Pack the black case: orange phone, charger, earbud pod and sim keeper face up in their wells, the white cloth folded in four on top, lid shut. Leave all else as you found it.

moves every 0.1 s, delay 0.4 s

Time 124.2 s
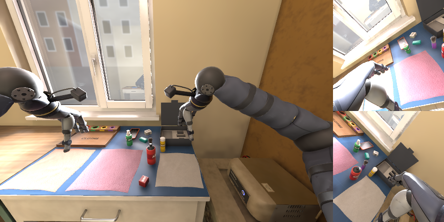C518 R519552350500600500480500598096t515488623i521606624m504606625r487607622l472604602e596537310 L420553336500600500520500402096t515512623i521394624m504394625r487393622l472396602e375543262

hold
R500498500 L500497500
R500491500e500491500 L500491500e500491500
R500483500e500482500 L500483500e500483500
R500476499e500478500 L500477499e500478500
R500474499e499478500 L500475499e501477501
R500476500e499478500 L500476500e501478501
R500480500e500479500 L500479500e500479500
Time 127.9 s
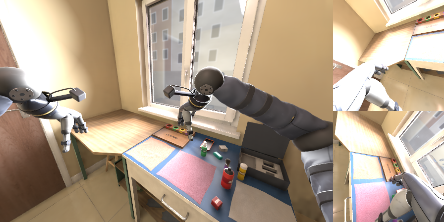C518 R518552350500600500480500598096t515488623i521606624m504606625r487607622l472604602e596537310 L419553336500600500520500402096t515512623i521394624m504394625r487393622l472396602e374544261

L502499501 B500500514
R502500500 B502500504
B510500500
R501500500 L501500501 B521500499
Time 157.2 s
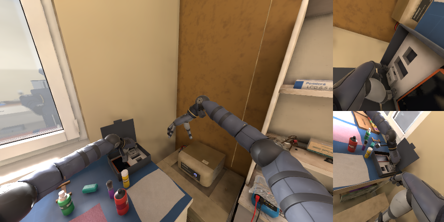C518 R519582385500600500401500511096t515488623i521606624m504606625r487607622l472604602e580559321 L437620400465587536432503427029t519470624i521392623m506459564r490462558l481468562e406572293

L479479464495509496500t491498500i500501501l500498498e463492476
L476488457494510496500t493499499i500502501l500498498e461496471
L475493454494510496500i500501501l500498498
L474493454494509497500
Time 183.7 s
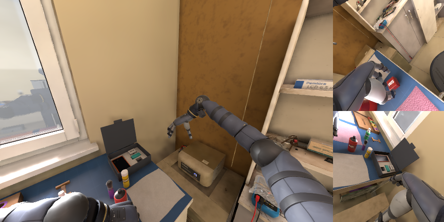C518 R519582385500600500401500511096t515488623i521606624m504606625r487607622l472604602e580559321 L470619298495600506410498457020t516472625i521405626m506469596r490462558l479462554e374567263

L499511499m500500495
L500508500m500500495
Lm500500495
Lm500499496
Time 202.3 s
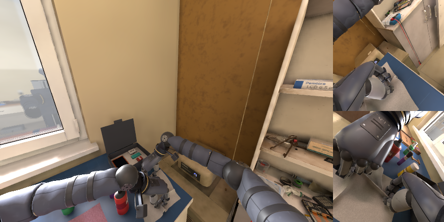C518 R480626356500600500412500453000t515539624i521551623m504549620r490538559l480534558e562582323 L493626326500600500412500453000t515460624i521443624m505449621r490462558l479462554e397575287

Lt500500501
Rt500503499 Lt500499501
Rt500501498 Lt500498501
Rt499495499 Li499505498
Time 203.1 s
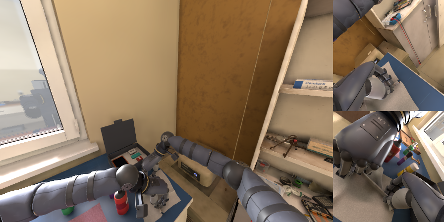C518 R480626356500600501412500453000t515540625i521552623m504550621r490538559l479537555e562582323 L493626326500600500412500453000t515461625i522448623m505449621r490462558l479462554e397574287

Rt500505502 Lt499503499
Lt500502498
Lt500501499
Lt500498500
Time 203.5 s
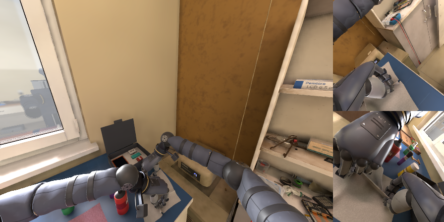C518 R480626356500600500412500453000t515537623i521550622m505548620r490538559l479537555e562582323 L493626326500600500412500453000t515461625i521448623m505449621r490462558l479462554e397574287

Lt501494500
Lt501492500
Rt501502499 Lt501493501
Lt502493500
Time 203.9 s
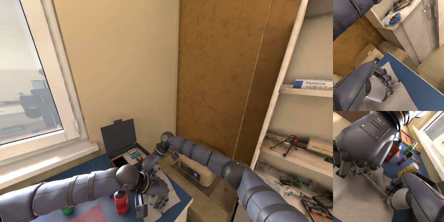C518 R480626356500600501412500453000t515539625i521552623m504550621r490538559l479537555e562582323 L493626326500600500412500453000t515463623i521450622m505451620r490462558l479462554e397575287

Lt502492499
Lt502493498
R500499499 L499500499t501497498
R499488495 L499491497t500505499
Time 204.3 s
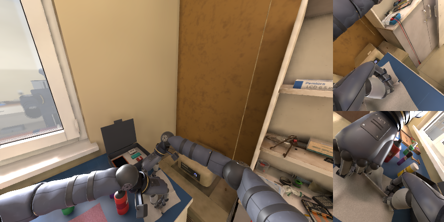C518 R480626356500600501412501453000t515539625i521552623m504550621r490538559l479537555e562582323 L493626326500600500412500453000t515461625i521448623m505449621r490462558l479462554e397574287

R497476491t498504499 L500480494t500507499
R496468487t496504499e505483503 L500472491t500499499
R495468482500499500500t495504499e504484503 L501471488
R493473478500497500500 L501474486500499501500t500495500
R491481472500494499500 L501478482500495501500
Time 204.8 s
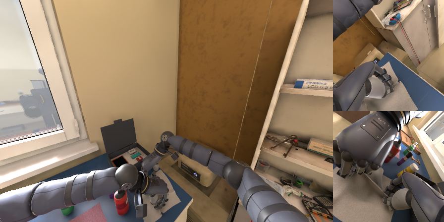C519 R480624355501600500412501453000t515538625i521551623m504549620r490538559l479537555e562581322 L493624325500600499412499453000t515463625i521449623m505450621r490462558l479462554e396573286

R489486467501490498500 L501482476499490501500
R488490463501488498500 L501486472498488502500
R487492462501489499500 L501490470498487502500
R489494466501490499500e492496501 L502493472499488502500
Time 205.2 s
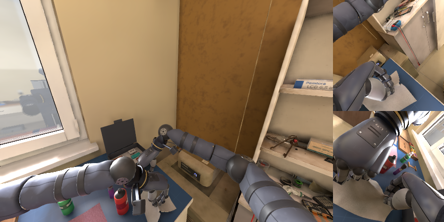C518 R478611348500600501413501451000t512538625i521550622m504550620r490538559l479537555e564575324 L493612321499600500412499452000t514464625i521451622m505451620r490462558l479462554e395567287

R491495471500491499500e492495501 L502495478499491501500
R494496480500494499500 L501496486499494501500
hold
L501500499
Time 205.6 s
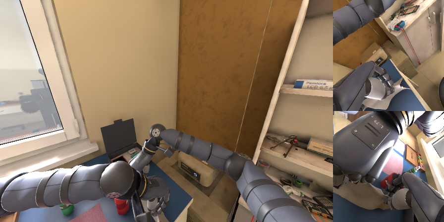C518 R473606332503600503422504438000t512538625i521549622m504550621r490538559l479537554e561574324 L493606309497600498421497438000t514464625i521451622m505451620r490462558l479462554e395562287

hold
hold
hold
hold
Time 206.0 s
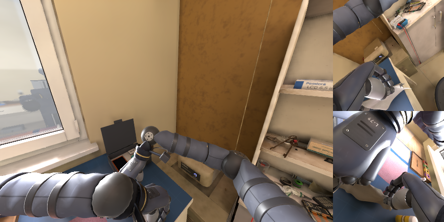C518 R470605324504600504428505431000t512538625i521549622m504550621r490538559l479537554e558573325 L494605303496600497428495431000t514464625i521451622m505451620r490462558l479462554e397560288

hold
R505510505498500502500 L505510505498500502500
R511519510496500504500 L511520510496500504500
R516524515494500506500 L516525515494500506500
R519525518493500508500 L518525517493500508500
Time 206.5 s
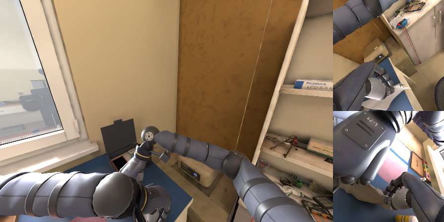C518 R470605324504600504428505431000t512538625i521549622m504550621r490538559l479537554e558573325 L494605302496600497428495431000t514464625i521451622m505451620r490462558l479462554e397560288

R520524518492500509500 L519525518492500509500
R519522518491500509500 L520523518492500509500e538502516
R519518518492500509500 L519518518492500509500
R518514517493500508500 L517513517493500508500
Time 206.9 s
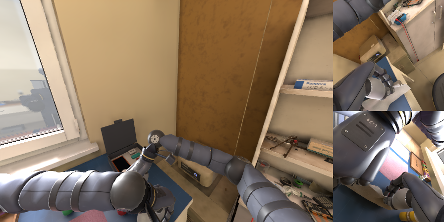C518 R474611327498600498428497431000t512538625i521549622m504550620r490538559l479537554e563579323 L498612306491599491428487432000t514464625i521451622m505451620r490462558l479462554e403563292

R515509514493500507500 L515510514494500507500
R512507511494500506500 L512507511495500506500
R507504507497500503500 L507504506497500503500
hold
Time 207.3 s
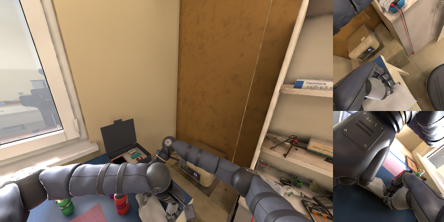C518 R483621336483597484429477433000t512538625i521549622m504550620r490538559l479537554e571589319 L506622314476594477432466435000t514464625i521451622m505451620r490462558l479462554e423564300

R499499500 L500499500
hold
hold
Rt500494499i500510503
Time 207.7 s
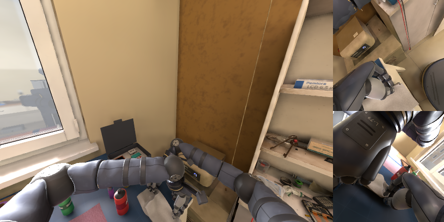C518 R487624339476594478432467435000t512538625i521549622m504550620r490538559l479537554e571592318 L510624318469590471434457438000t514464625i521451622m505451620r490462558l479462554e429565301

Rt504491500i499507501
Rt504489500i499507501
Rt502486500i500507501
Rt500490499i500509501
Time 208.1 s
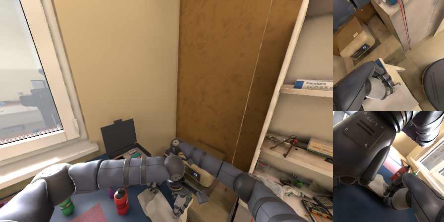C518 R487624340476595478431468435000t512538625i521549622m504550620r490538559l479537554e571591318 L510624318469591471434458438000t514464625i521451622m505451620r490462558l479462554e430565302

Ri500509501
Ri500509501
Ri501510501
Ri501510500
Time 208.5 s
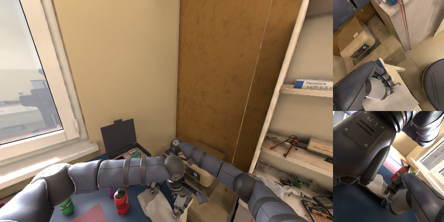C518 R487624340477595478431468435013t515526625i520559624m505548620r490538559l479537554e571591318 L510624318469591471434458438000t514464625i521451622m505451620r490462558l479462554e430565302

hold
Ri500503500
hold
R501499500
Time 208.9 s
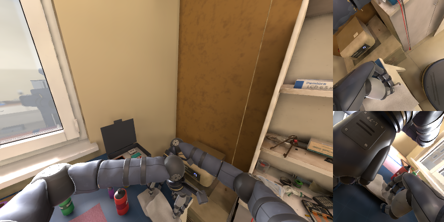C518 R487624340477595478431468435025t515520624i521571625m505548620r490538559l479537554e571591318 L510624318469591471434458438000t514464625i521451622m505451620r490462558l479462554e430565302

R503493503
R505487506501499499500e501488504
R502485505504496495500
R497485502506492491500
R492488498508490490500
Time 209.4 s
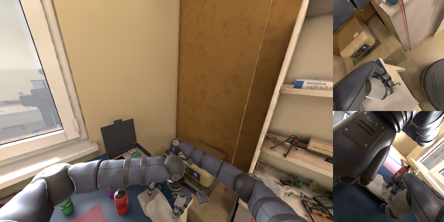C518 R487623340477595478431468435028t515520624i521578625m505548620r490538559l479537554e571591318 L510624318469591471434458438000t514464625i521451622m505451620r490462558l479462554e430565302

R490492495510490489500
R490497492511490489500
R489501491512489489500
R489503490512489489500
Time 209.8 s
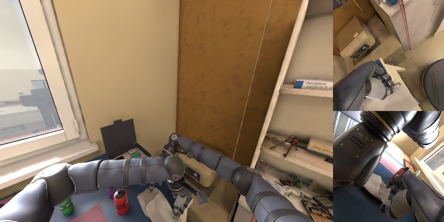C518 R488618342484597481434476429028t515520624i521578625m505548620r490538559l479537554e568585321 L510624318469591471434458438000t514464625i521451622m505451620r490462558l479462554e430565302

R489503489511490490500
R491504491510491491500
R494505493508492493500
R498510493505496496500
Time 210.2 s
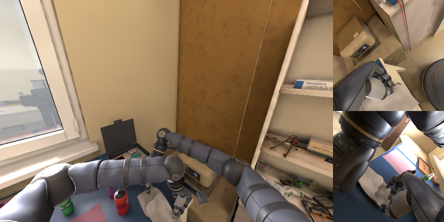C518 R484616339502600496444498417028t515520624i521578625m505548620r490538559l479537554e560578324 L510624318469591471434458438000t514464625i521451622m505451620r490462558l479462554e430565302

R500515494
R502516496500500500500
R502512498e502502500
R500506499e501500500
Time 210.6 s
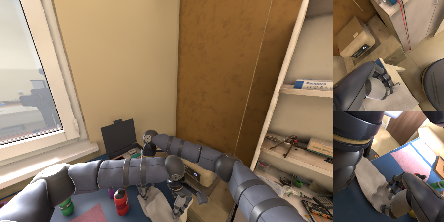C518 R481618336515598513457518412028t515520624i521578625m505548620r490538559l479537554e553575324 L510624318469591471434458438000t514464625i521451622m505451620r490462558l479462554e430565302

hold
R500501500
hold
hold
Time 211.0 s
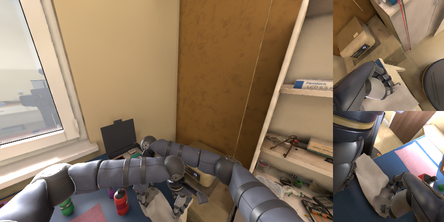C518 R481624334516598514458520411028t515520624i521578625m505548620r490538559l479537554e553577324 L510624318469591471434458438000t514464625i521451622m505451620r490462558l479462554e430565301

R497502503
R495502507
R493502510
R492502511
R492502511
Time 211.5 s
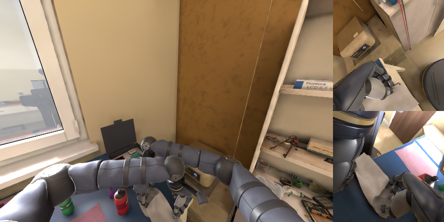C518 R481625335516598514458520411028t515520624i521577625m505548620r490538559l479537554e553577324 L510625318469591471434458438000t514464625i521451622m505451620r490462558l479462554e430565302

R492502512
R492502512
R492500511
R496494511
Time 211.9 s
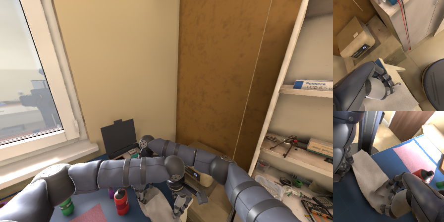C518 R478625339516598514458519411028t515520624i522577625m505548620r490538559l479537554e548577324 L510625318469591471434458438000t514464625i521451622m505451620r490462558l479462554e430565302

R500487511
R503481509
R504479507
R503487504
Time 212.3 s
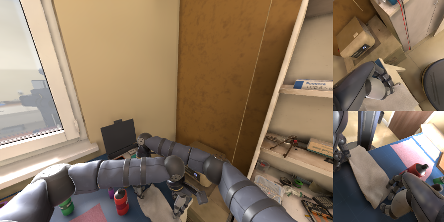C518 R475624343516598514458520411028t515520624i521577625m505548620r490538559l479537554e544576324 L510625318469591471434458438000t514464625i521451622m505451620r490462558l479462554e430565302

hold
hold
hold
Lt501511499i500492501m500490503
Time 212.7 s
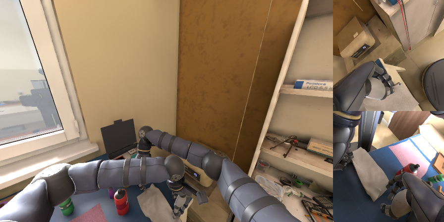C518 R476617347516598514458520411028t515520624i521578625m505548620r490538559l479537554e542572324 L510624318469591471434458438000t514464625i521451622m505451620r490462558l479462554e430565302

Lt502515500i500493501m500491502
Lt501517500i500492501m500491502
Lt500518499i500490502m499491502
Li500490502m499490502
Li500489502m500490502
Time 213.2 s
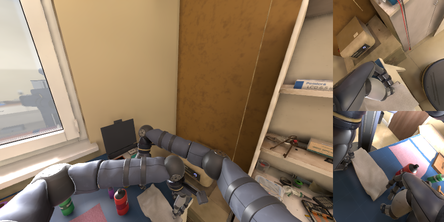C518 R477617347516598514458520412028t515520624i521578625m505548620r490538559l479537554e542571324 L510624318469591471434458438007t515468625i521447622m505446622r490462558l479462554e430565302

Li500492501m500490501
hold
Li500492501m500494501
L500501500i501490501m500492502
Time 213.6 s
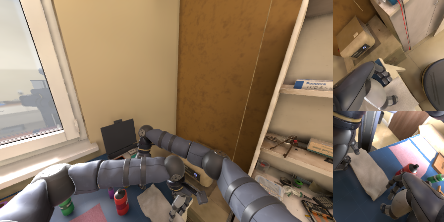C518 R477617347516598514458520411028t515520624i521578625m505548620r490538559l479537554e542571324 L510625318469591471434458438038t515488624i521435625m504434624r490462558l479462554e430565302

Li501488501m499491503
Li501488501m499490503
R502499501 L501501501i501489501m499490502
R505493505 L503495503i501491501
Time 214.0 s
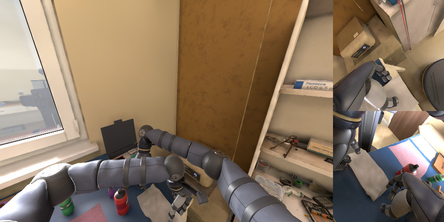C518 R477617347516598514458520412028t515520624i521578625m505548620r490538559l479537554e542571324 L510624318469591471434458438045t515490624i521431625m504428624r490462558l479462554e430565302

R509485509 L506486505499502501500i501494501
R509476508e504484502 L506477502498508502500i500503500m500500499
R508468506e502480502 L503473497498514503500i499508500m501506499
R511465510500502500500e505475502 L501479494498517504500i499507499m501507498
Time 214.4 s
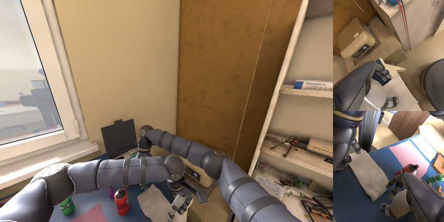C518 R478615347516598514458520411028t515520624i521578625m505548620r490538559l479537554e543571324 L511623318469591471434458437054t515490624i522421626m503421627r490462558l479462554e430564302

R516469515500506501500e509475502 L500489494499517506500i499505499m500505499
R517478516500511502500 L501495494500518506500
R515488513499516503500 L502497493500518506500i500501500m500502500
R514491514499518503500 L501497494500518506500
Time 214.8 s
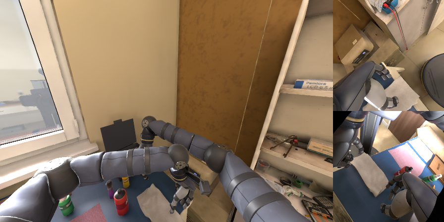C518 R481605350516598514458520412028t515520624i521578625m505548620r490538559l479537554e544565325 L512614318462589474427454449051t515490624i521425626m504422626r490462558l479462554e433560302

R516492515500518503500 L500497493500518506500
R518491516500518504500 L500497492500518506500
R519491517500518504500 L500497492501518506500
R520491518500518503500 L500497492501518506500e509491499
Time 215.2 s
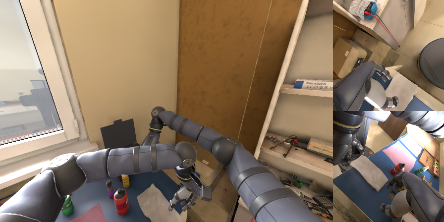C518 R488596357515598511441518421028t515520624i521578625m505548620r490538559l479537554e550559325 L512611316449585486421447469047t515490624i521429625m504426625r490462558l479462554e438557302

R520491518500519503500e523495497 L499497491500518506500
R520491518500519504500 L499497490500518506500
R520491518500518504500 L499497490500518506500
R520492518499518503500 L499498491500518506500
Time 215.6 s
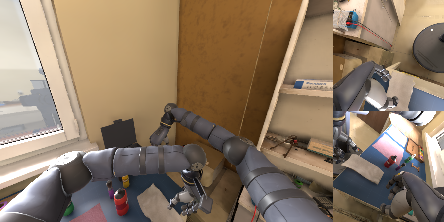C518 R495592364512599506421514440028t515520624i521578625m505548620r490538559l479537554e559559325 L511610313440580502420440491047t515490624i521429625m504426625r490462558l479462554e442556303

R520491518499518503500 L499498491500518506500
R519491517500518503500 L498497490500518506500
R519491517500518503500 L498497490500518506500
R520490517500518504500 L499497491500518506500
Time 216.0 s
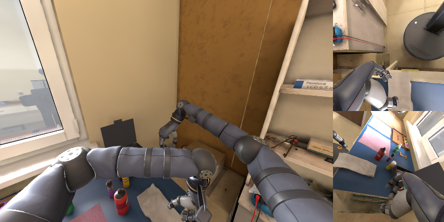C518 R504588372508600503407509464028t515520624i521578625m505548620r490538559l479537554e568557324 L511608310436574520427433512047t515490624i521429625m504426625r490462558l479462554e446552302

R519491517500518504500 L498498492500517506500
R516493514500514502500 L498498493500514504500
R511495510500510501500 L499498494500510503500
R505497505501506501500 L499499497500506502500
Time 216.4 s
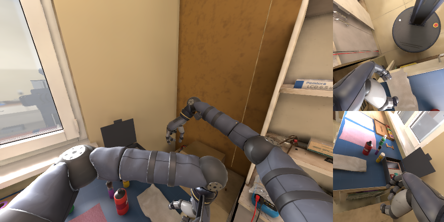C518 R512585379504600500400504491028t515520624i521578625m505548620r490538559l479537554e575557323 L510607307437568538439427531047t515490624i521429625m504426625r490462558l479462554e449551302

hold
L500500500
hold
hold
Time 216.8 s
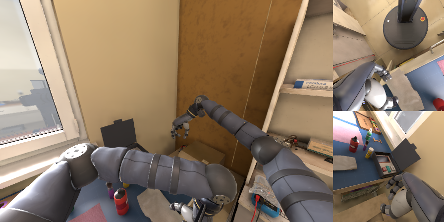C518 R519582385500600500401500511028t515520624i521578625m505548620r490538559l479537554e581556321 L510606304442564550451423542047t515490624i521429625m504426625r490462558l479462554e451549302

hold
L501514500
L501528500
L500537501e500529503
L499540502e499541503
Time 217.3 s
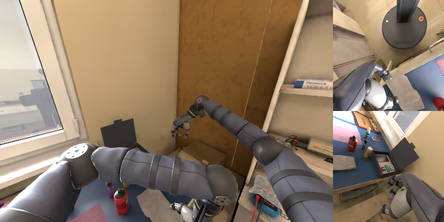C518 R519582385500600500401500512028t515520624i521578625m505548620r490538559l479537554e581556321 L510606304442564550451423542047t515490624i521429625m504426625r490462558l479462554e451549302

R500500500 L498539502e496546500
L496533504e493545498
L491520509e489533497
L487509513e485518498
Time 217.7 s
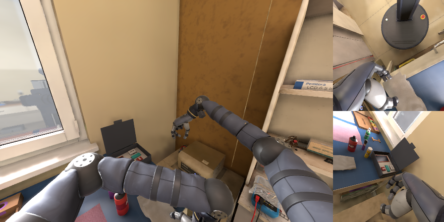C518 R519583385500600500401500511028t515520624i521578625m505548620r490538559l479537554e581557321 L510619305442564550451423542047t515490624i521429625m504427625r490462558l479462554e451557302

L488496513e487501500
L491488509e491491502
L495483504e495489502
L498483501
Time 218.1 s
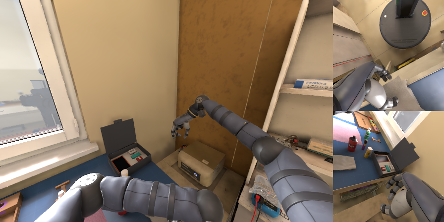C518 R519582385500600500401500511028t515520624i521578625m505548620r490538559l479537554e581556321 L507630308442564550451423542047t515490624i521429625m504426625r490462558l479462554e449574302

L500489500
hold
L500500500
hold
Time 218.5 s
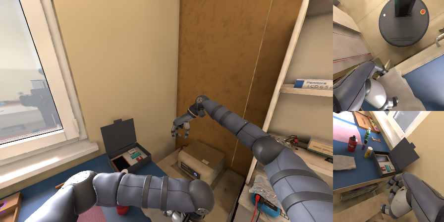C518 R519582385500600500401500511028t515520624i521578625m505548620r490538559l479537554e581556321 L504624311442564550451423542047t515490624i521429625m504426625r490462558l479462554e444571302

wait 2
Lt500481501i501506501m500506502
Lt497485502i501508500m500509500
Lt498485501i501509499m500510499
Lt501484499i500511498m499512496
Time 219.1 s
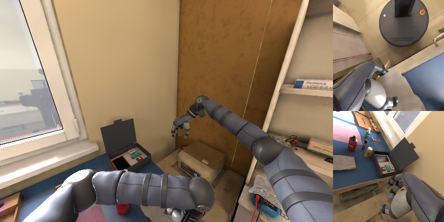C518 R519582385500600500401500511028t515520624i521578625m505548620r490538559l479537554e581556321 L504623311442564550451423542047t515490624i521429625m504426625r490462558l479462554e444571302

Lt502486499i499510498
Li499510497
Li499509497
hold
